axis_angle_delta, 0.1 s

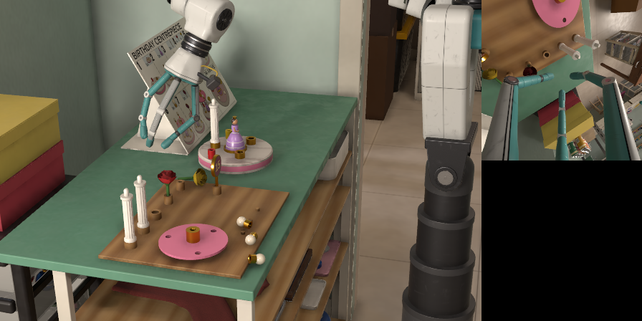R 588 229 187, 36 30 -88, 67 57 47, 39, tips 0 -26 199, 23 13 200, -22 13 199. Camera -169 1614 813, 34 -85 -40, -93 -37 -2

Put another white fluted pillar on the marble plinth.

position: -0.4 6.4 -1.5; rotation: 0.47 -0.33 0.82 2.1; gripper: 4.0; thumb: 0.0 0.1 0.0; index: 0.0 0.0 0.0; middle: 0.0 0.0 0.0
